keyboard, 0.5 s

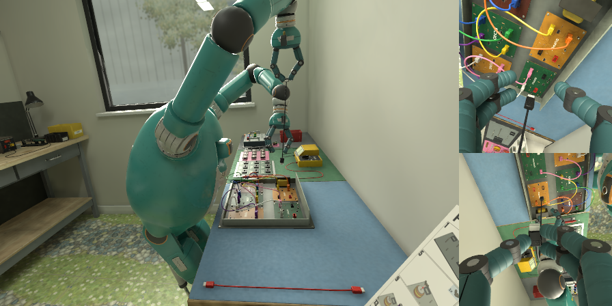R 189 8 866, 5 98 20, -97 0 25, 9, tips 0 -14 145, 12 13 147, -12 12 147. L 181 296 997, -12 94 -32, 96 19 20, 42, tips 0 30 146, 12 -29 146, -12 -29 147. Base. Camera 501, -2 28 96, 100 8 0

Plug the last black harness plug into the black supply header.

R> a20 s13 k3 q5 j1 x9 thumb 0 -1 0 middle 0 1 1 L> d5 s40
